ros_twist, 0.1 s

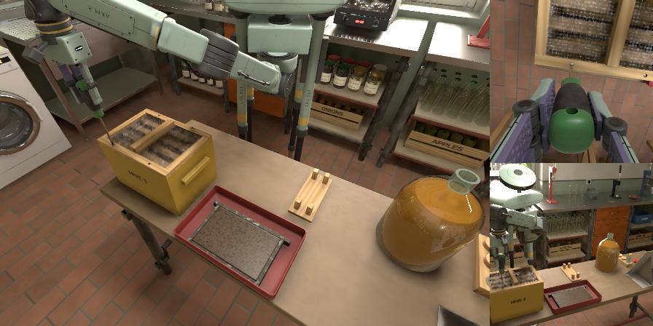R 556 -466 365, 0 0 -100, 29 96 0, 31. Base. Camera 1078 -5 686, -70 -9 -71, -12 99 -1

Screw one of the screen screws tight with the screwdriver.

twist: {linear: {x: 0.002, y: 0.004, z: -0.005}, angular: {x: -0.01, y: -0.02, z: -2.16}}
gripper: {position: 0.015}
cmd_vel: {linear: {x: 0.000, y: 0.000}, angular: {z: 0.00}}
